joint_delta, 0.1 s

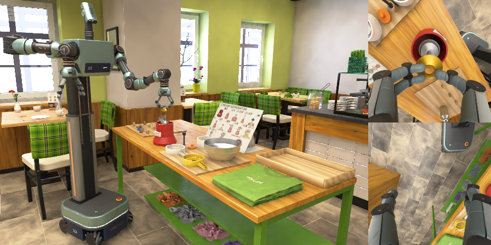R joints -3 93 119 91 -86 -61, 393 -432 387, 0 0 -100, 0 100 0, 126, tips 0 -75 146, 12 74 147, -12 74 147. L joints 38 -11 72 -9 -110 27, 598 150 248, 0 0 -100, -92 -39 0, 16, tips 0 17 130, 12 -16 131, -12 -15 131. Torso joints 881. Base. Camera 1737 -1405 562, -52 83 -21, 85 53 0

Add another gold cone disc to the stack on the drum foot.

R511484502491483502500 L512489477495511509485t500485490i500513493m500512494 B500500500
